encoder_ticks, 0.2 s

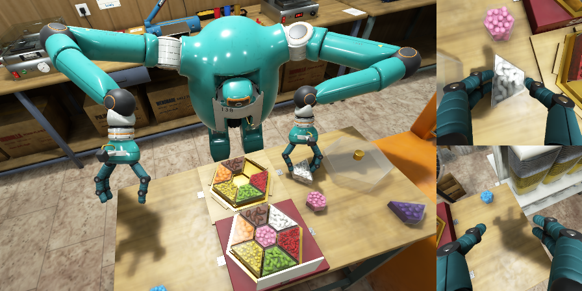R joints 131 92 -121 122 -115 56 -13, 528 -353 194, 63 -14 -76, -21 -98 0, 80, tips 0 -49 146, 12 48 147, -12 48 147. L joints 78 70 -74 141 -128 78 -4, 400 174 44, 44 -6 -89, -13 -99 0, 50, tips 0 33 146, 12 -33 147, -12 -33 147. Torso joints 467. Camera 858 -94 683, -69 0 -72, 9 99 -9
3543,3096,673,3436,744,2686,1901,80,0,-49,146,12,48,147,-12,48,147,2934,2849,1201,3647,589,2938,1997,50,0,33,146,12,-33,147,-12,-33,147,467

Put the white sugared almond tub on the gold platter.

3542,3096,673,3435,744,2685,1900,80,0,-48,146,12,48,147,-12,48,147,2982,2832,1235,3657,657,2997,2040,35,0,25,143,12,-26,146,-12,-26,146,467
